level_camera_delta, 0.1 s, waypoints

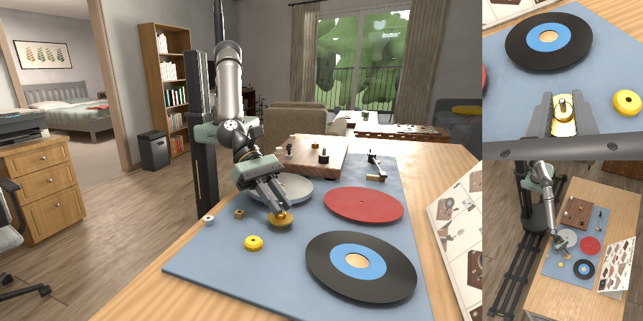R 74 281 493, 47 56 -68, -82 0 -57, 21. Base. Camera 343, -1 33 94, 100 4 0

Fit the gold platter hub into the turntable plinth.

R500499501500500499490 B500499500
